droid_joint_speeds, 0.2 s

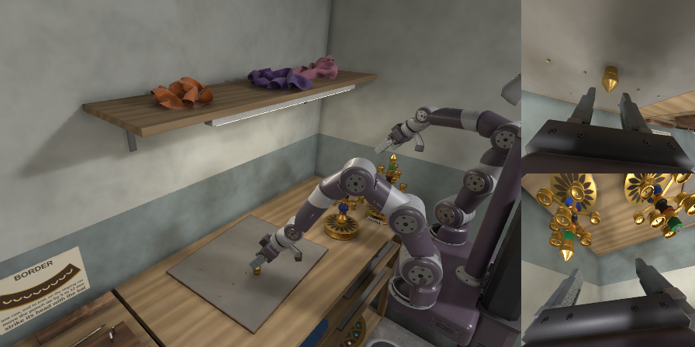R joints 15 -19 -6 121 1 46 -1, 372 -271 379, 59 -15 -79, 25 97 0, 94. L joints 19 25 22 104 -1 -8 1, 535 352 73, 57 19 -80, -32 95 0, 45. Torso joints 598. Base. Camera -61 1011 843, 60 -67 -43, -74 -67 2

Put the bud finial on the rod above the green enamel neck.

[0.01, -0.01, 0.00, 0.00, 0.01, 0.00, -0.01, 0.00, 0.00, 0.18, 0.11, -0.06, 0.02, -0.24, -0.02, 0.52, 0.000, 0.000, 0.000, 0.00]
